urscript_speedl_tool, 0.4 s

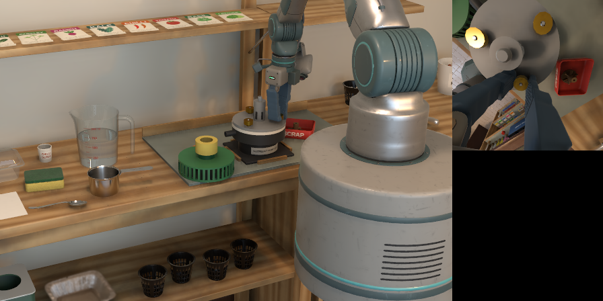R 162 751 1939, -1 100 1, 52 -1 85, 23. Base. Camera 867, 1 41 91, 100 -2 0

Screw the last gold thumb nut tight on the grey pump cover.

speedl(in_tool([0.000, 0.000, 0.000, 0.00, 0.00, 0.00]), a=5)
rq_move(162)
set_base([0.000, 0.000, 0.000])
